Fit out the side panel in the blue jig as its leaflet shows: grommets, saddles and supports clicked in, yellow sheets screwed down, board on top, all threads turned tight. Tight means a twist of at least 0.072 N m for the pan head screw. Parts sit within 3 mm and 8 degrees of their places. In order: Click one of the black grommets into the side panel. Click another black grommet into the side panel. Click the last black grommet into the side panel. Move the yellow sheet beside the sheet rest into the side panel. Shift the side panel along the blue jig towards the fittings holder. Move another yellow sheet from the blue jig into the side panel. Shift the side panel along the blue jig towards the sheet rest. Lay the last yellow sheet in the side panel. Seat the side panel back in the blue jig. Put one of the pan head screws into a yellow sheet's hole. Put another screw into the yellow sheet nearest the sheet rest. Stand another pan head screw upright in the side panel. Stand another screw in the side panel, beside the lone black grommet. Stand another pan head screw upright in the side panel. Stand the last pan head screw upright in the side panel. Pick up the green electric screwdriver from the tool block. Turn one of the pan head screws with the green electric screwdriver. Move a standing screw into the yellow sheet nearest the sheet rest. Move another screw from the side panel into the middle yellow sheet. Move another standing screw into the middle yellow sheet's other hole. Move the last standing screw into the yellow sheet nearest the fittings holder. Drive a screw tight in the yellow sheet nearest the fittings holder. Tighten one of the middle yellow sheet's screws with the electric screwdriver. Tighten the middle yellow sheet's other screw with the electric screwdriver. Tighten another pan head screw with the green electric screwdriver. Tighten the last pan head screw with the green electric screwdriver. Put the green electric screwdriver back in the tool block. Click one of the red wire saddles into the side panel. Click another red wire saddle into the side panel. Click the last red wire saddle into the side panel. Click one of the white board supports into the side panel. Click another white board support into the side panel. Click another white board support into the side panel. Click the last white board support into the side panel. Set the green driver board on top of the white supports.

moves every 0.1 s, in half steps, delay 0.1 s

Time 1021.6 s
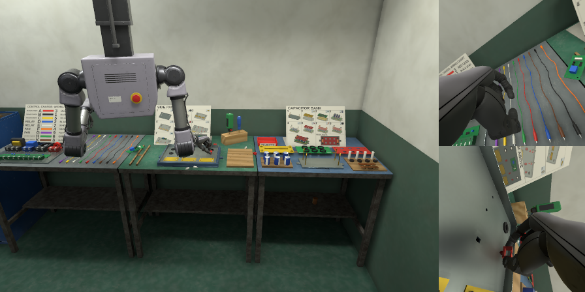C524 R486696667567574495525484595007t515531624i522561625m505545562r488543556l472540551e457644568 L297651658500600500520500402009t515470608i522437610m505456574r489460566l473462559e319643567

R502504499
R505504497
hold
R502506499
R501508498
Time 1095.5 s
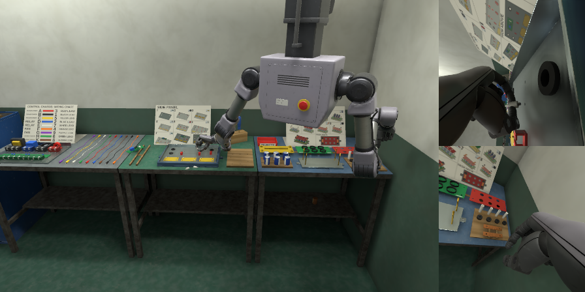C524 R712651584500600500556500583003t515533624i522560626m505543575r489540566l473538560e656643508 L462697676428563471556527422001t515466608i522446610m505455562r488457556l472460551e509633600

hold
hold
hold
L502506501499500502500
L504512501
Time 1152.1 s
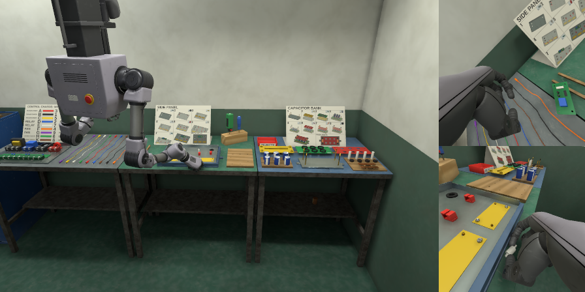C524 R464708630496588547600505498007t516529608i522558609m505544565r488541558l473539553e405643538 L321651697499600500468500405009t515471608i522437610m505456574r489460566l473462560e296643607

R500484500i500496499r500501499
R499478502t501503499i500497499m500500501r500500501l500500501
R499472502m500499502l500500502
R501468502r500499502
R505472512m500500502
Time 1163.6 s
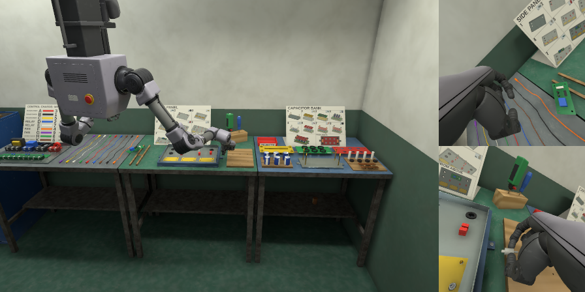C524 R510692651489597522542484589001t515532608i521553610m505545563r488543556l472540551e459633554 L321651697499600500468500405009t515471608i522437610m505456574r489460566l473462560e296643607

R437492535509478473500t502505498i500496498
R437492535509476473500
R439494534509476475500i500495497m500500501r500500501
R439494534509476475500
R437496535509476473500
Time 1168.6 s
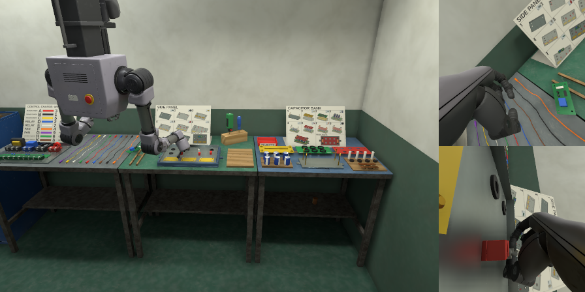C524 R442699691538562569428473564006t515530608i522556610m505545564r488543557l472540551e415643573 L321651697499600500468500405009t515471608i522437610m505456574r489460566l473462560e296643607

Ri500505499m500500506r500499505l500499504
Rt500502500i500501500m500500506r500499505l500499505
R502500499t500502500m500499505r500499504l500499504
Rt500502500r500499503l500499503
Rr500499502
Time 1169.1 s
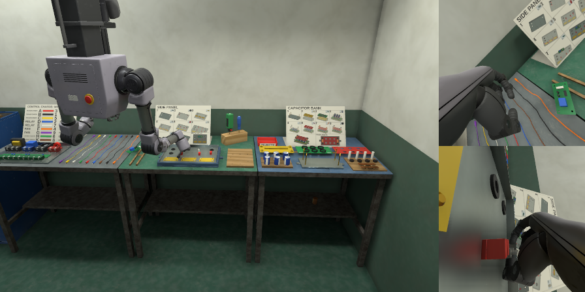C524 R442699691538562569428473564010t515528608i522564610m505543573r489541564l473538558e415643573 L321651697499600500468500405009t515471608i522437610m505456574r489460566l473462560e296643607

R501500498l500500501
hold
hold
R501500502488500507500
R501498502476498514500
R501496504471498515500
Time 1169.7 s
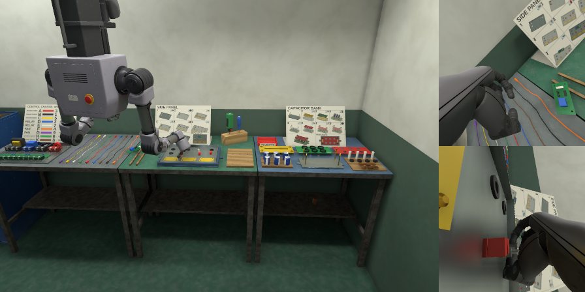C524 R442699690536565567429473565009t515529608i522564610m505543574r489540566l473538559e415643574 L321651697499600500468500405009t515471608i522437610m505456574r489460566l473462560e296643607

R501500502471500517500
R501500502471500517500
R501500502471500517500
R501500502471500517500
R501500504471500517500
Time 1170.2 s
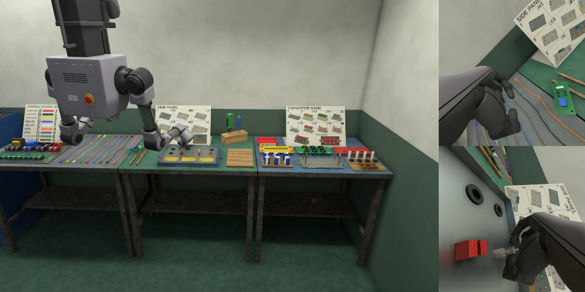C524 R442700690525584549431480570009t515529608i522564610m505543574r489540566l473538559e417641582 L321651697499600500468500405009t515471608i522437610m505456574r489460566l473462560e296643607

R503500505469498517500
R503500503471498517500
R503500503471500517500
R501502502471500517500
R501502504471498517500
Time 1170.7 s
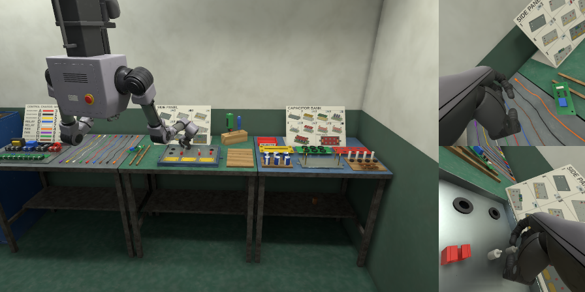C524 R442700690508598520434490574009t515529608i522564610m505543574r489540566l473538559e423636594 L321651697499600500468500405009t515471608i522437610m505456574r489460566l473462560e296643607

R501500504473498516500
R501498502483500510500
hold
hold
Rt500501500i500498500
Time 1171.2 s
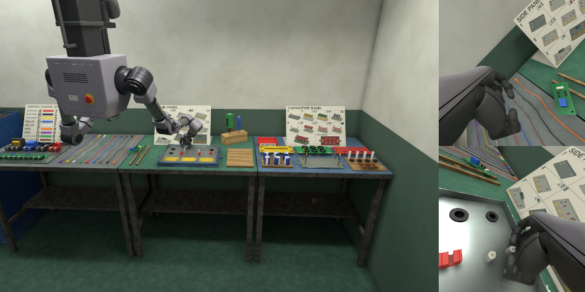C524 R442701690497600502434497575009t515529608i522564610m505543574r489540566l473538559e429629604 L321651697499600500468500405009t515471608i522437610m505456574r489460566l473462560e296643607

Rt500504500i499495500
hold
Rt500504500i499495500
Rt500503500i499495500
Ri499495500
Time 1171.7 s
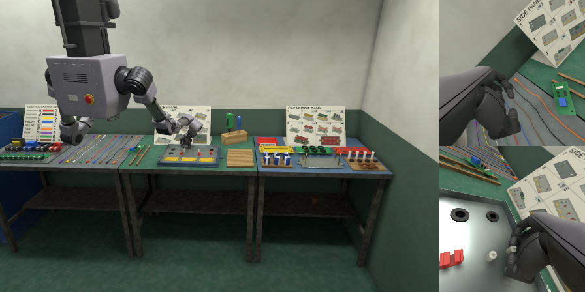C524 R442701690497600502434497575003t515533608i522558610m505543574r489540566l473538559e429629604 L321651697499600500468500405009t515471608i522437610m505456574r489460566l473462560e296643607

Rt501501499i500497498
Rt502510495i499490493m500500498r500501498l500500498
Rt503518490i499484488m500500497r500500497
Rt503520489i498482487m500500497r500500497l500500497
Rt504521489i499480486m500500497r500500497
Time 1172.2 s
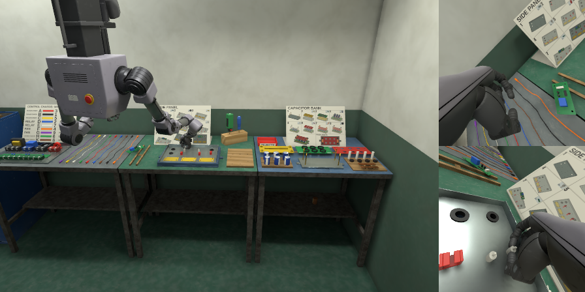C524 R442701690497600502434496575000t515534608i522556609m505543573r489540565l473538558e429629604 L321651697499600500468500405009t515471608i522437610m505456574r489460566l473462560e296643607

R502500501m500500497r500500497l500500498
Rm500500497r500500497l500500498
Rt505520488m500500497r500500497l500500498
hold
Ri498479485m500500497r500501498l500501498
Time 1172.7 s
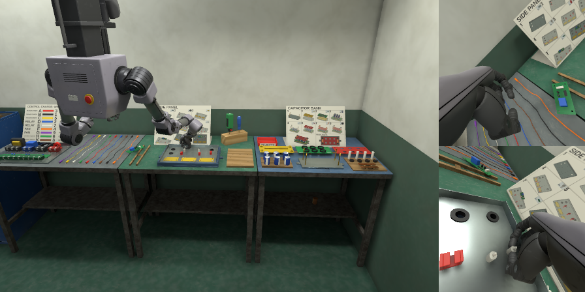C524 R442701690497600502434496575000t514535608i522556610m505543567r489540559l473538554e429629604 L321651697499600500468500405009t515471608i522437610m505456574r489460566l473462560e296643607

hold
hold
R502506499m500501498r500501499l500501498
R501510496
R501516496
R500520494m500501499r500501499l500501499
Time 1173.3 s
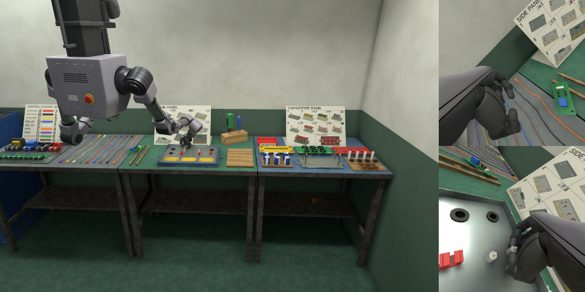C524 R442701690497600502434496575000t514535608i522556610m505544563r488542557l472539551e429629604 L321651697499600500468500405009t515471608i522437610m505456574r489460566l473462560e296643607

R500524492
R500526492
R500526492
hold
hold
R500518492t502511495i499489494
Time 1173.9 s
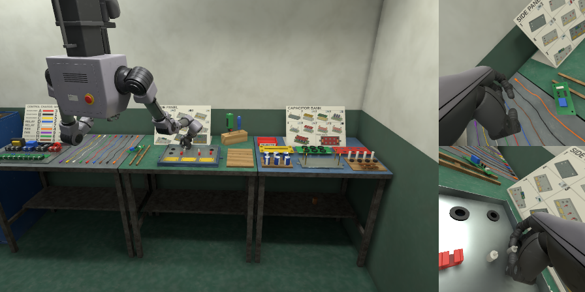C524 R442702690497600503434496575001t514534607i522555609m505545562r488543556l472540550e429629604 L321651697499600500468500405009t515471608i522437610m505456574r489460566l473462560e296643607

R500514492t500500501i500499500
R502510494t500499500i500501500
R502506494
R502500499t500498500i500501500
R502494501t500498500
R502482501t500496500i500503500
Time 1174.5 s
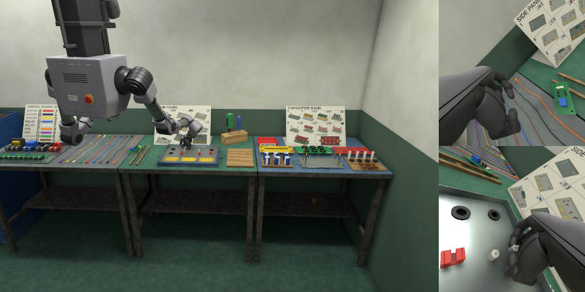C524 R442702690497600502434496575004t514533607i522558609m505545562r488543556l472540550e429629604 L321651697499600500468500405009t515471608i522437610m505456574r489460566l473462560e296643607

R500472500t500497500i500503499
R499462502t500499500i500503499
R499462502i500503500m500499503r500499503l500499503
R499474502t501500501m500498507r500498506l501498505
Ri500502501m500499508r500497507l501497506
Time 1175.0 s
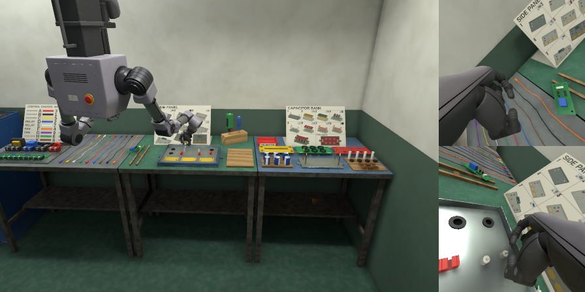C524 R442693690497600502434496575008t514530607i522562609m505544564r488542558l472540552e428630602 L321651697499600500468500405009t515471608i522437610m505456574r489460566l473462560e296643607

Rm500499507r500499506l500499505
R500500500t501500501m500500505r500500504l500500504
R500496500
R500480500
R500468500m500500501r500500501
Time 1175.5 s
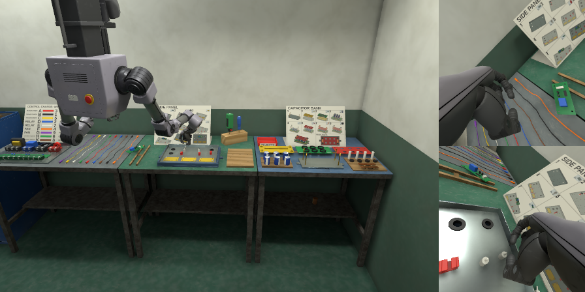C524 R442692690497600502434497575009t515530608i522563609m505543573r489540565l473538559e428630602 L321651697499600500468500405009t515471608i522437610m505456574r489460566l473462560e296643607

R500476500
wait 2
R500500500
hold
B500497502
B500490508
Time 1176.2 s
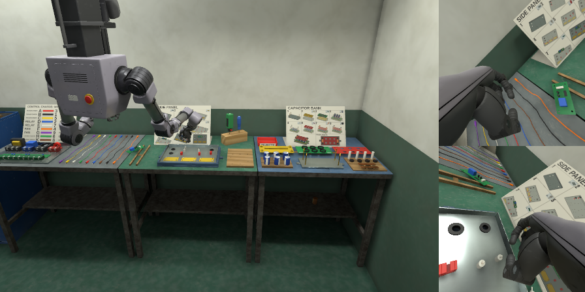C524 R442688690497600502434496575009t515530609i522563609m505543574r489540566l473538559e427631601 L321651697499600500468500405009t515471608i522437610m505456574r489460566l473462560e296643607

B500480517
B501469525
B501459534
B502452540
B503445545
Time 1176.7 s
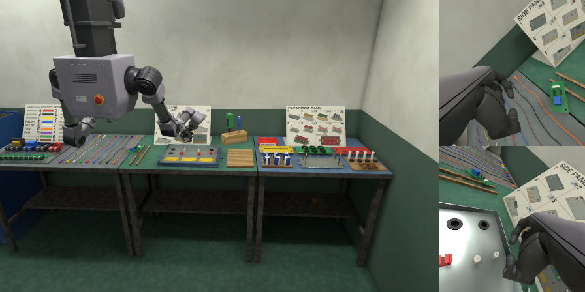C524 R445688692497600502428497570009t515530609i522563609m505543574r489540566l473538559e437631603 L323651691499600500476500403009t515471608i522437610m505456574r489460566l473462560e305643598

B503439550
B503435554
B503433556
B504434555
B504436553
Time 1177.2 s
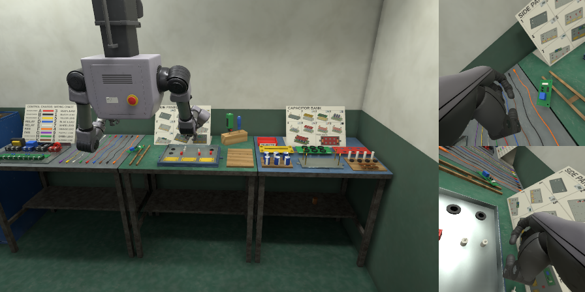C524 R451688699497600501416497555009t515530609i522563609m505543574r489540566l473538559e461631610 L332651674500600500495500400009t515471608i522437610m505456574r489460566l473462560e332643580

B503439551
B502446545
B502451541
B502459534
B501468527
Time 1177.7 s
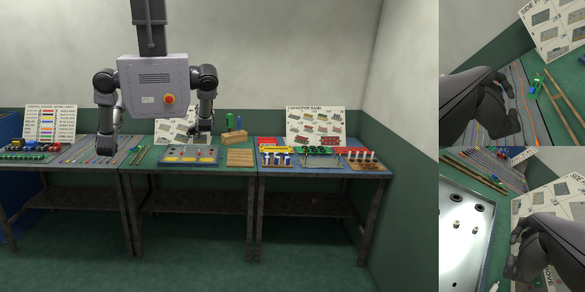C524 R456688706497600500408497539009t515530609i522563609m505543574r489540566l473538559e481631621 L343651661500600500512500401009t515471608i522437610m505456574r489460566l473462560e361643568

B500478518
B500488510
hold
hold
hold
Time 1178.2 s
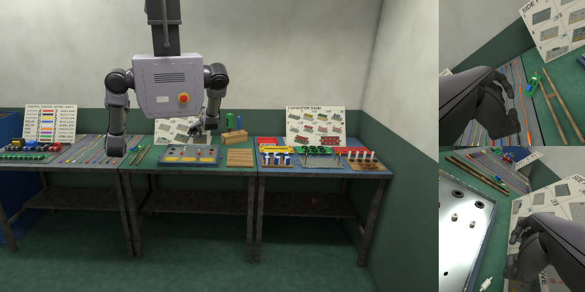C524 R457688710497600500405497532009t515530609i522563609m505543574r489540566l473538559e488631625 L348651656499600500519500402009t515471608i522437610m505456574r489460566l473462560e371643565

hold
hold
hold
hold
R513508497508490500500t500497500i500503500
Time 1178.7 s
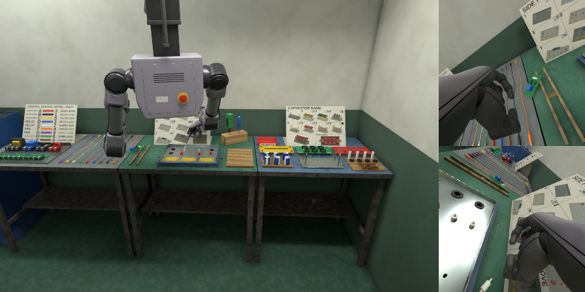C524 R457688710496600500405496532009t515530609i522563609m505543574r489540566l473538559e488631625 L348651656499600499519500402009t515471608i522437610m505456574r489460566l473462560e371643565

R529516493516482500500
R536520491521478499500t500497500
R532520490521478499500
R531518492520478501500
R531520494518480501500
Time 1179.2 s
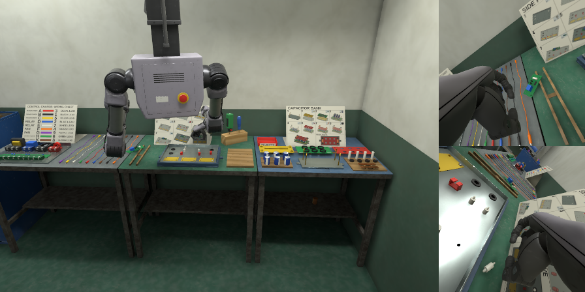C524 R464692709496599514402494517013t515527608i523566610m505543574r489540566l473538559e493634622 L348651656499600499519500402009t515471608i522437610m505456574r489460566l473462560e371643565

R524528496513486499500
R511532497506492500500
R502520499
hold
hold
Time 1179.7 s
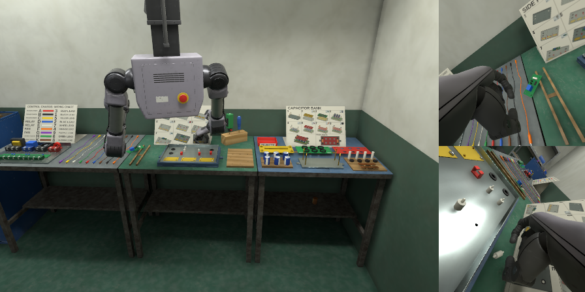C524 R468699708493597523400492505013t515526608i523566610m505543574r489540566l473538559e498634621 L348651656499600499519500402009t515471608i522437610m505456574r489460566l473462560e371643565

hold
hold
R498500499
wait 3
R500518500499498502500
R500534500
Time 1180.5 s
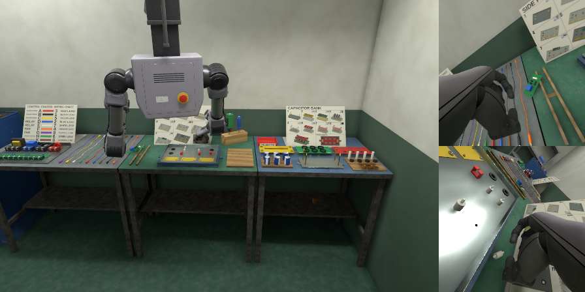C524 R468699708493597523400492505013t515526608i523566610m505543574r489540566l473538559e498635621 L348651656499600499519500402009t515471608i522437610m505456574r489460566l473462560e371643565

R499536502502498501500
R500532500
R501526498500500500500
R501518498
hold
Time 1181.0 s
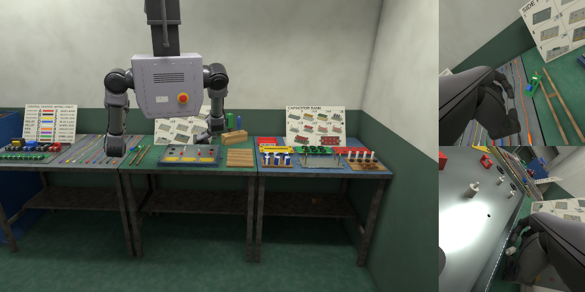C524 R468708708492597523400491503013t515527608i523566610m505543574r489540566l473538559e497632624 L348651656499600499519500402009t515471608i522437610m505456574r489460566l473462560e371643565

hold
Rt500503501i500497500
Rt500505501i500495500
hold
Rt500503501i500495500
Ri499495500
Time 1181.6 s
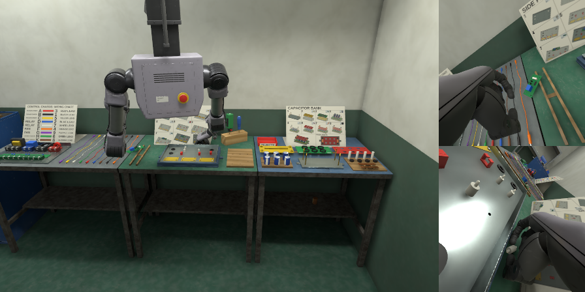C524 R469708708493597524400492503008t515530608i522562609m505543574r489540566l473538559e497632624 L348651656499600499519500402009t515471608i522437610m505456574r489460566l473462560e371643565

Rt500502501
Rt500503500i499495500
Ri499495500
Rt500504500
Rt501501500i500499499
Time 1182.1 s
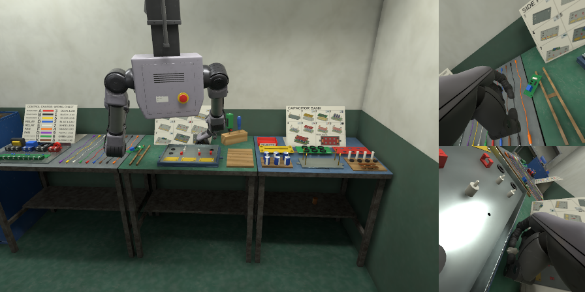C524 R468708708493597524400492503003t515531608i522556609m505543574r489540566l473538559e497632624 L348651656499600499519500402009t515471608i522437610m505456574r489460566l473462560e371643565

Rt501504499i500498498m500500497r500500497l500500498
Ri500497498
Rt501505499i500495498m500500497r500500497l500500498
R499504498m500500497r500500497l500500498
Rm500500497l500500498
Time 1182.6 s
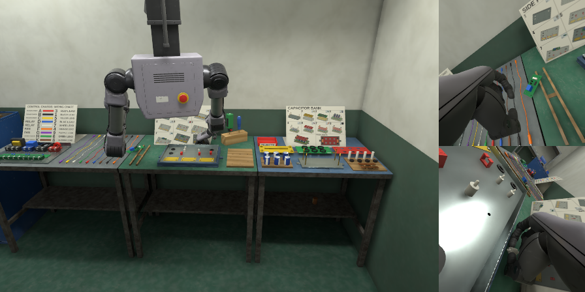C524 R468708708493597524400492503001t515533607i522555609m505543571r489540563l473538557e497632625 L348651656499600499519500402009t515471608i522437610m505456574r489460566l473462560e371643565

Rm500500497r500500497l500500498
Rm500500497r500500497l500500498
R499500498t502508498i500493497m500500497l500501498
R498490499t502510497i499491496m500500497r500501498l500501498
R500476500t502508497i500492496r500501498l500501498
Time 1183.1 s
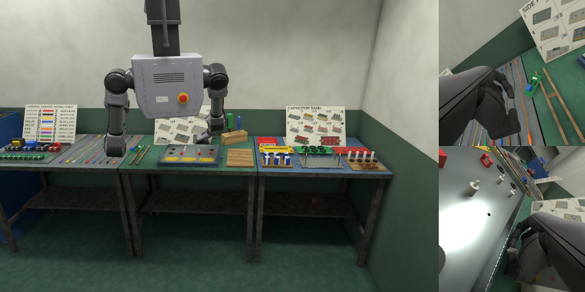C524 R468708708493597523400492503001t515533608i522555609m505543566r489540559l473538554e497632624 L348651656499600499519500402009t515471608i522437610m505456574r489460566l473462560e371643565

R502460501t501505498i500494497m500501498l500501498
R502464501t501504499i500495497r500501499
R500484500m500501499
Rr500501499
Rr500501500
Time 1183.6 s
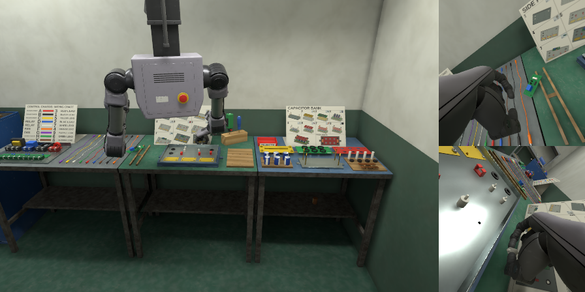C524 R468701708493597523400492503001t515534608i522555610m505544563r488542556l472540551e498634622 L348651656499600499519500402009t515471608i522437610m505456574r489460566l473462560e371643565

hold
hold
R531476502500514500500
R564456500500530500500
R578462487500534500500t501505498
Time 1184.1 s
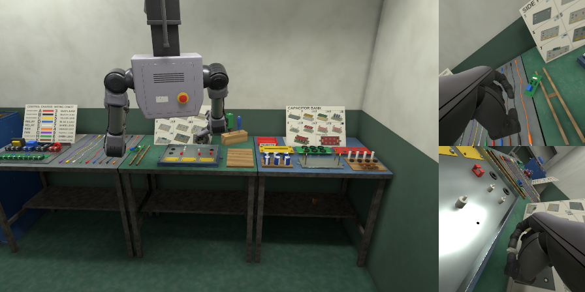C524 R469700708493597523401491505001t515533608i522555610m505545563r488543556l472540551e500635620 L348651656499600499519500402009t515471608i522437610m505456574r489460566l473462560e371643565

R574472476500536500500t501506497i499494496
R570480469500536500500t501507497i499493496
R571484465500536500500t502508496i500492495r500500499
R572490461500536500500t502509497i499491495
R573494457500536500500t502510496i499490494
